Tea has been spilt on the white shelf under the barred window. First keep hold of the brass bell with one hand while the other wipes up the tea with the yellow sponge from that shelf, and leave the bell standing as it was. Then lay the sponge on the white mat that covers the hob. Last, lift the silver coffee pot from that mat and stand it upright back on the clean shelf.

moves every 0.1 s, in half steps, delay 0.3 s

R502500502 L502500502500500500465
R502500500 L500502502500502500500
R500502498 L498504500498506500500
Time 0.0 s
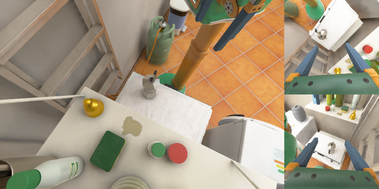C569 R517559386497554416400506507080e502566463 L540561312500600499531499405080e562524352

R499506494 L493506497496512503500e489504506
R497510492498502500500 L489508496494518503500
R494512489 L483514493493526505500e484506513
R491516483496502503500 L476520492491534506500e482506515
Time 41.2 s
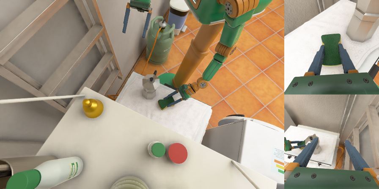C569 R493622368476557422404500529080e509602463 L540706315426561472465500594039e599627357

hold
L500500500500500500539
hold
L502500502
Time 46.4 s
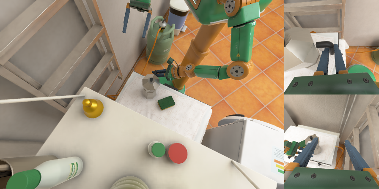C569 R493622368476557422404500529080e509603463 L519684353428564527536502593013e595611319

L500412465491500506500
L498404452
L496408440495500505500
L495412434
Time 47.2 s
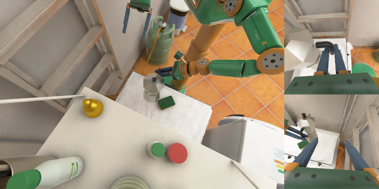C569 R493622367476557422404500529080e509603463 L519652335427564523535506594013e595580306

L486398464e536468522
L481396471
L478394475
L477394481497502505500
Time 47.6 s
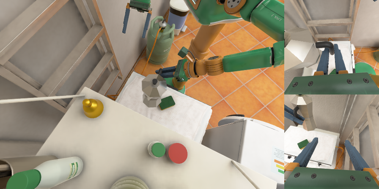C569 R493622368476557422404500529080e509603464 L517632324427565522534506594013e600563309

L475392486
L473394484
L469396481497498507500
L463398474497496507500e466490489
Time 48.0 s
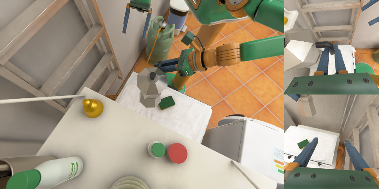C569 R493622367476557422404500529080e509602464 L512609318428565523534506594013e605558312

L460404464497492505500e454478491
L452414451497486505500e445466499
L444424442497482507500e438456506
L436446431497478507500
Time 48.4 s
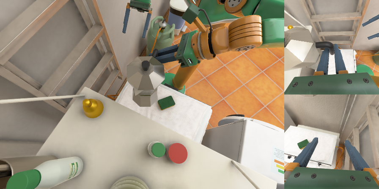C569 R493622368476557422404500529080e509602464 L505588312427565521532506595013e600555311

L435468421495472505500
L441490424495472505500
L450506431495474505500
L465522447494480503500e452518494
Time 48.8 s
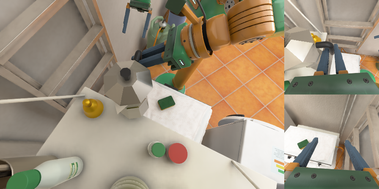C569 R493622368476557422404500529080e509602464 L493575298425565511519505598013e587547312

L478530463494486503500
L489530480496490503500
L496526490
L502520498
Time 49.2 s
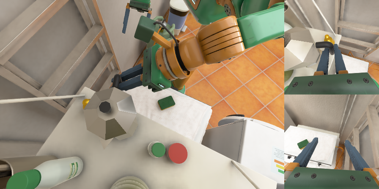C569 R493622367476557422404500529080e509603464 L483579284424564498503506600013e574547312

L502516502496498501500
hold
L504506501
hold
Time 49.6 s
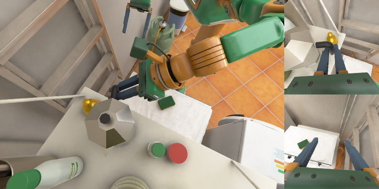C569 R493622368476557422404500529080e509603464 L481585281423563495499508600013e572550311

hold
L502498500500500500500
hold
hold
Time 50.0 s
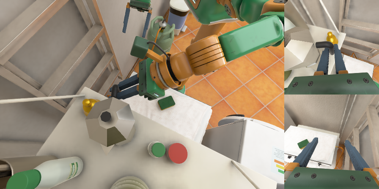C569 R493622368476557422404500529080e509603463 L481586282423563494499508600013e572550311

hold
hold
L503496504
hold
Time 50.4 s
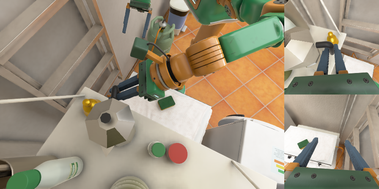C569 R493622368476557422404500529080e509603463 L481586281423563494499508600013e572550311

hold
hold
hold
L503500506498500500519
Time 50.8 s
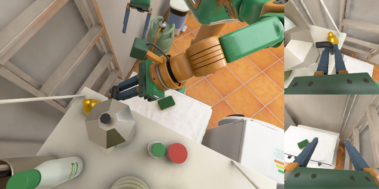C569 R493622368476557422404500529080e509603463 L481585281423563494499508600013e572550311

hold
hold
hold
L505498503
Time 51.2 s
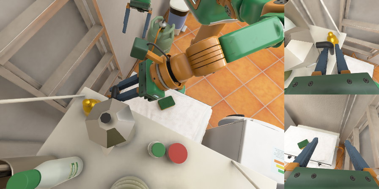C569 R493622368476557422404500529080e509603464 L481586281423563494499508600030e572550311

L513496504502500500500
L525488506
L540474508
L550462510
